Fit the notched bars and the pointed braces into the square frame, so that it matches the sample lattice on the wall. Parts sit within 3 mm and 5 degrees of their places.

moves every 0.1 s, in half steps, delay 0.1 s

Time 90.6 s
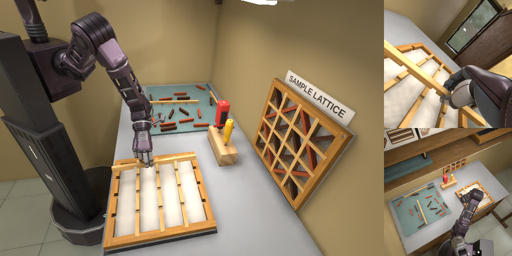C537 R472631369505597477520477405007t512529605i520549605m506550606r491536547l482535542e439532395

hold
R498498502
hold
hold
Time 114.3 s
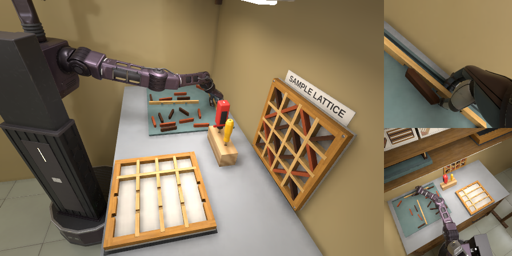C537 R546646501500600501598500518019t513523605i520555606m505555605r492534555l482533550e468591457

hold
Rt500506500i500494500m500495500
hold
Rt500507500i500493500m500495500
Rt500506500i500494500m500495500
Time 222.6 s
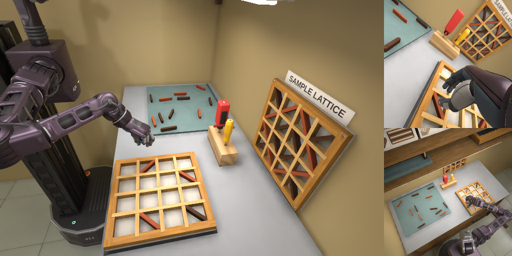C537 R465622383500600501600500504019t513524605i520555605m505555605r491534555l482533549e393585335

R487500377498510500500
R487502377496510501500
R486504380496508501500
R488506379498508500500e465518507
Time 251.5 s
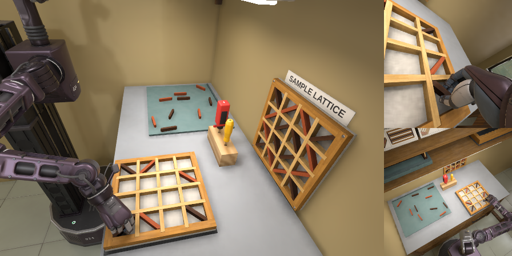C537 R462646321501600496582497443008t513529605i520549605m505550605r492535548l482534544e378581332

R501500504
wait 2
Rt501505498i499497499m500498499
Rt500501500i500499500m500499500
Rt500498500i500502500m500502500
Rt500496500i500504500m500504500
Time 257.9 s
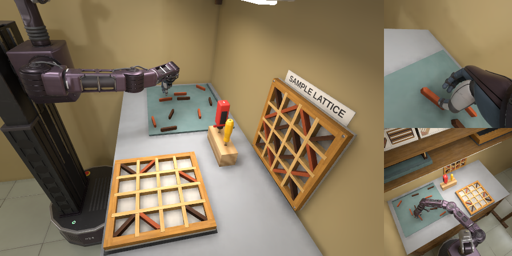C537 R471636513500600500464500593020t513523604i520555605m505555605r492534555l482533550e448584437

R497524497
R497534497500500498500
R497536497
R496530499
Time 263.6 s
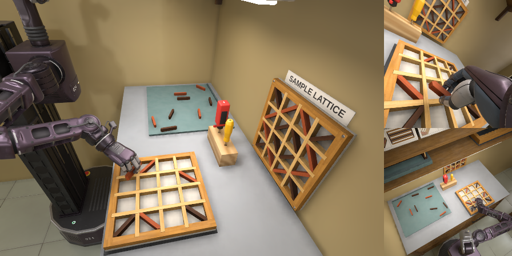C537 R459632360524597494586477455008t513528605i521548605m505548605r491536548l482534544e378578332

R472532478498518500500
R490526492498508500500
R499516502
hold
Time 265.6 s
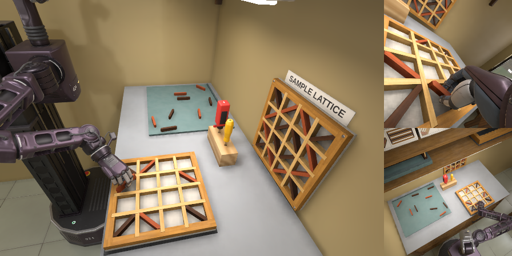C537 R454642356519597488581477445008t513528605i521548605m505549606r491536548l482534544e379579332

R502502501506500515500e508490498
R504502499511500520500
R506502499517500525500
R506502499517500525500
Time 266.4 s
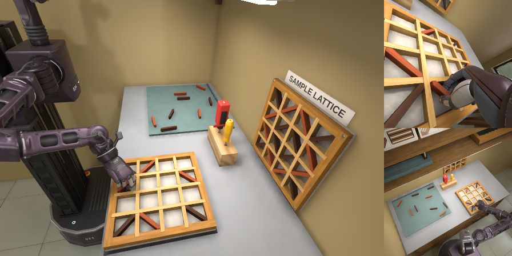C537 R455644355498600500583502444008t513528605i521548605m505549606r491536548l482534544e383577332

R500512502
Rt501509497i498495499m500495498
hold
R500500502
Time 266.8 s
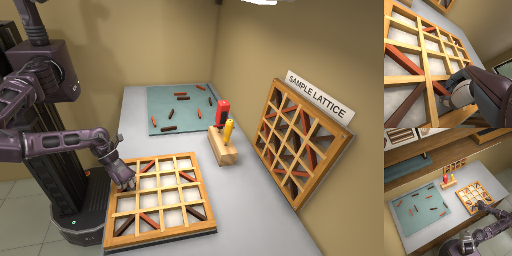C537 R455646355498600500583502444008t513528605i520548606m506549606r491536548l482534544e384577332

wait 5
R501500504
hold
hold
hold
R500500502t501505499i500498499m500498499
Rt500501500i500499500m500499500
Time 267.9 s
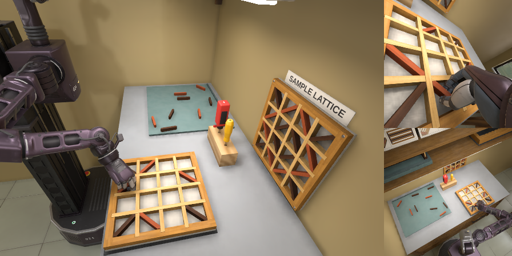C537 R455646356498600500583502444008t513528605i520548606m506548606r491536548l482534544e384577332

Rt500498500i500502500m500502500
Rt500496500i500504500m500504500
Rt500495500i500508500m500507500r500500501l500500501
Rt500497500i500506500r500498503l500498502
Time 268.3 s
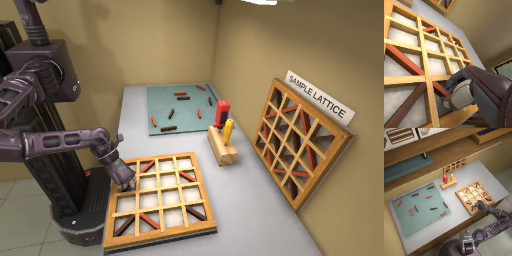C537 R455646356498600500583502444013t513525605i520550606m506550606r491536548l482534544e384577332

Rt500500499l501498503
Rt500501500m499502500r501498503
Rt500501500r501499503
Rm499502500r500500502l500500501
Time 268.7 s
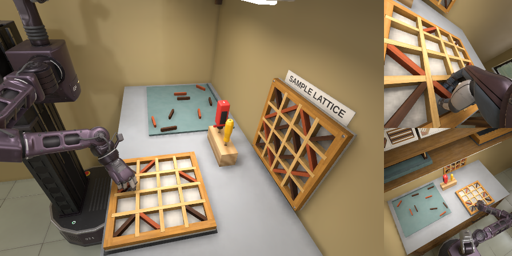C537 R455646356498600500583502444019t512523604i520555605m506554605r492533552l482532547e384577332

Ri501502500l500500501
R500498500r500500501l500500502
R500492500m499503501r500500501
R502482500i501502500r500500501
R503466505500500500500r500501501l500500501
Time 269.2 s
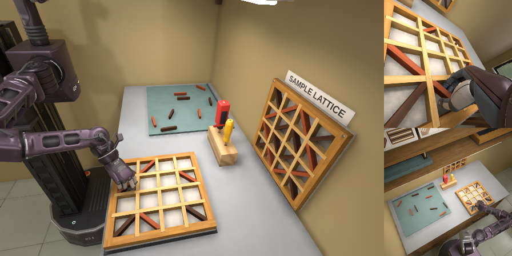C537 R455646356498600500583502444019t512523605i520555605m505554605r492533554l482532549e384577332

R506452517500496500500i500499500m500502500
R512446538504486499500m501499500
R522452569510472499500
R528464594516462498500
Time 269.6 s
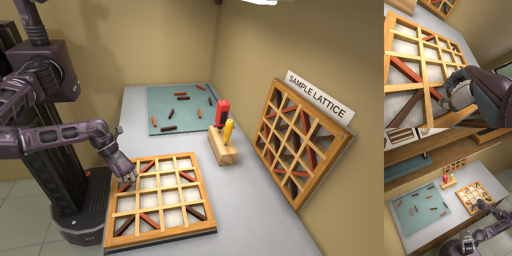C537 R456639357498600500584501446020t512523605i520556605m505557605r492534555l482532550e383577332

R529478606520456497500
R526486609521454495500
R522492610521454495500
R520496612519456493500
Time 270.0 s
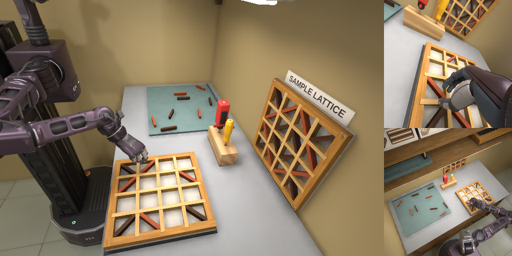C537 R462632378498599512596505473019t512523605i520555605m505555606r492534555l482532550e390576333

R517498613517460494500
R513498614511464493500
R508500613504470493500
R505500616498474492500e593494542
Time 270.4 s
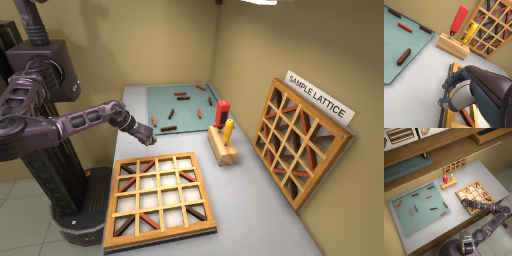C537 R465631400498598522600502501019t512523605i520555605m505555606r492534555l482532550e403576337

R501500617492478494500e606488558
R499500618486480493500
R495502619482484494500
R491504618480486495500
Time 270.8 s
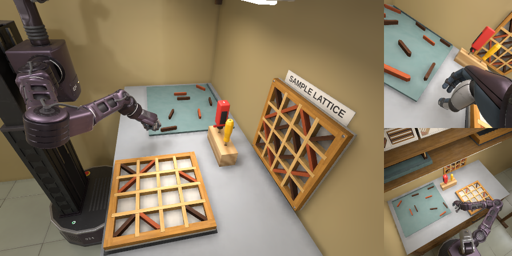C537 R466632423499599517598498517019t512523605i520555605m505555606r492534555l482532550e423575348

R488506615481486497500e598494615
R487508602483486498500
R484510584487488499500e558464605
R487512561492490500500e539458579
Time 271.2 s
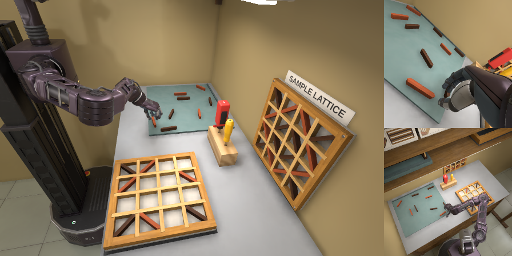C537 R464633445500600504596499527019t512523605i520555605m505555606r492534555l482532550e442574370

R493512537496492499500
R495510520
hold
hold
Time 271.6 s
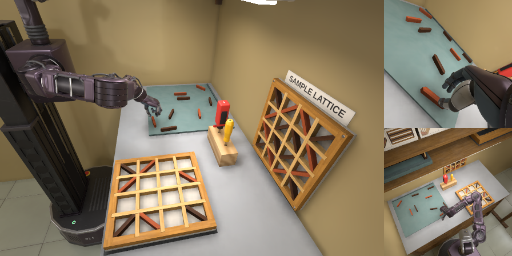C537 R462636453500600500595500532019t512523605i520555605m505555606r492534555l482532550e448569382

hold
hold
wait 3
R496510501
R496524501
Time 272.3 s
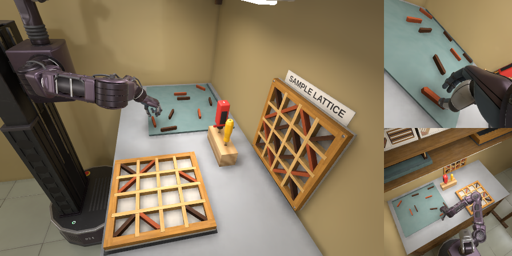C537 R462636453500600500595500532019t512523605i520555605m505555606r492534555l482532550e448570382

R498534500
R499536502
R499532502
R498528500
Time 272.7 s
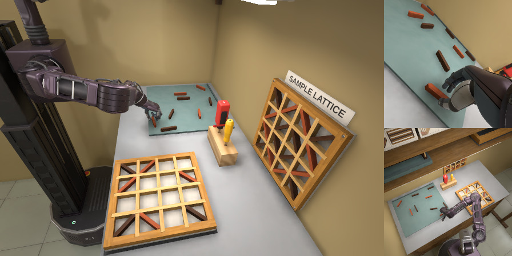C537 R462642453500600500595500532019t512523605i520555605m505555606r492534555l482532550e448574382

R498520500
R498512500
R499506502
hold
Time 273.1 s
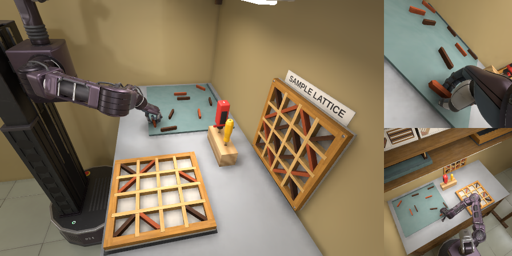C537 R462646453500600500595500532019t512523605i520555605m505555606r492534555l482532550e448577383

hold
R498498500
hold
Rt500505500i500495500m500494500
hold
Rt500505500i500495500m500494500
Rt500505500i499494500m500494500
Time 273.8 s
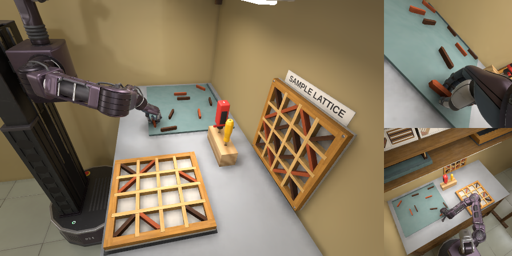C537 R462646453500600500595500532012t513527605i520552605m505551606r492534555l482532550e448577383

Rt500501500m500499499
Rt500504498i499498499m500497498
Rt501510496i499497498m499496497r500500498l500501498
Rl501500498
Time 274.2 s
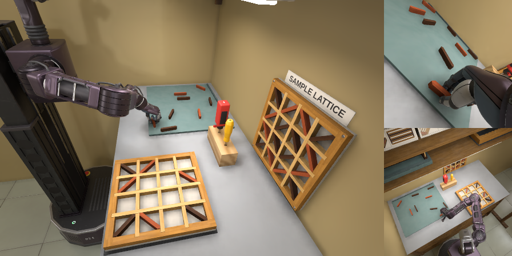C537 R462646453500600500595500532009t512527605i520549606m506549606r492534555l482532550e448577383

Rt501509498r500500497l501500498
Rl501500498
Rm500496499r500500498
hold
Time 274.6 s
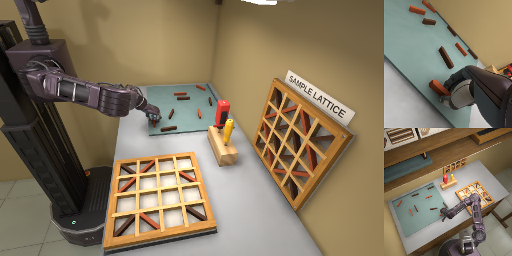C537 R462646453500600500595500532008t513528605i520550605m505549605r492534552l483533547e448577383

R499492502r500500498l500500498
R499480502e502478500
R497462497500498500500
R497446488r499501499l500501499
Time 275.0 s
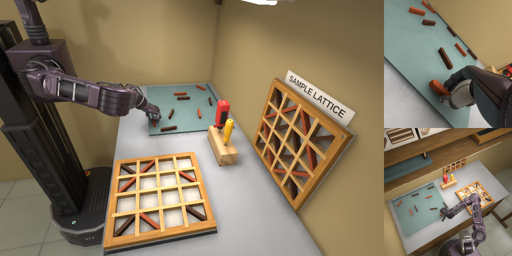C537 R462645453500600500595500532008t513529605i520550605m505549606r492534550l482533545e448576383

R497440466501494498500
R496446435501488498500
R493458407503484495500
R493470392505484495500t500508498r500501499l500501500e408488373
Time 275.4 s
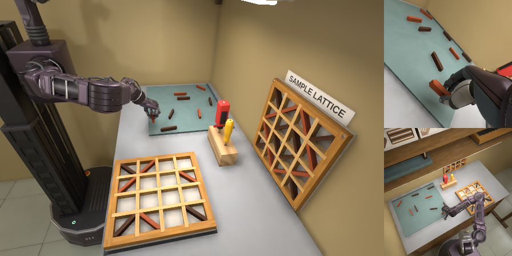C537 R462634447501600501593499537008t513529605i520550605m505549606r491534549l482534544e444569373

R493480390505482495500
R493488390503482495500
R493494392503482495500
R493498390505482495500
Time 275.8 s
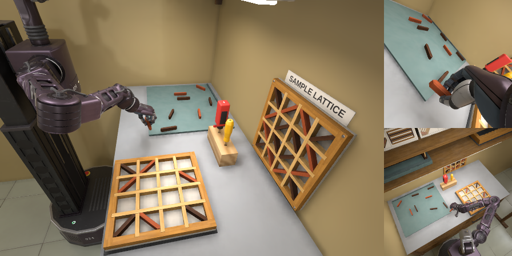C537 R461630425505600504588494547008t512529605i520550605m505549606r491535549l482535544e423569348

R493500390505482497500
R494500388505482495500
R497498389505482495500
R497500389503482495500
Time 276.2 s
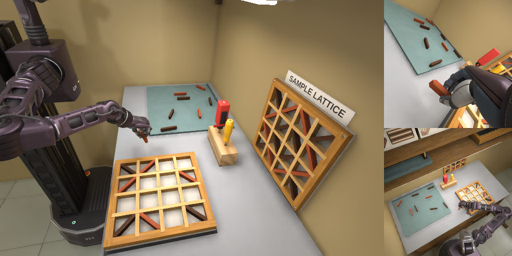C537 R460629403507599509581489557008t512529605i520550605m505549606r491535548l482535544e396577335

R495500390503482497500
R495500390503480497500e439522497
R495500390505480497500e452524500
R495502390505480497500e468526502
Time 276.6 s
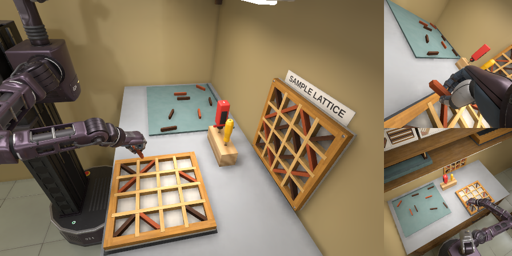C537 R459629381509599513574485566008t512529605i520550605m505549606r491535548l482535544e379582332

R495504390505482497500e488522503
R495506392505482497500
R496510394505482497500
R496512396503482497500
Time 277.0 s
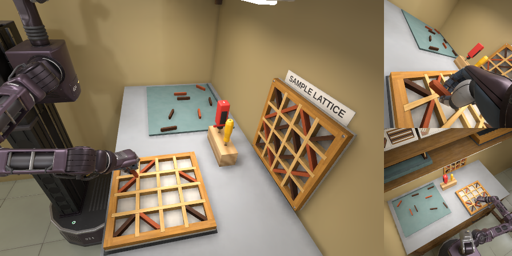C537 R458630358509598519564480574008t512529605i520550605m505549606r491535548l482535544e375586333

R498520410504484499500
R499528430502486500500
R501530456
R501526479498496500500
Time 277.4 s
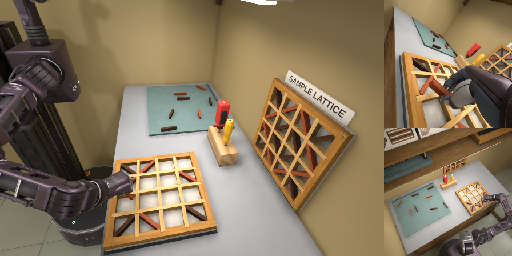C537 R457634340509597524556475579008t512529605i520550605m505549606r491535548l482535544e382585333

R499518496
R499508502
hold
hold
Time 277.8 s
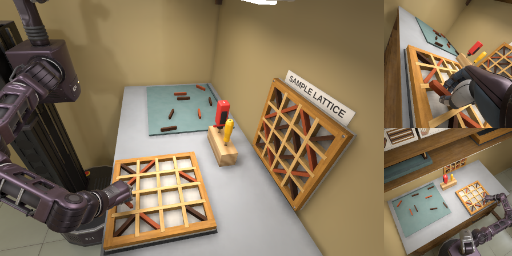C537 R457638337508597524554476580008t512529605i520550605m505549606r491535548l482535544e385584333

hold
hold
hold
R501500504
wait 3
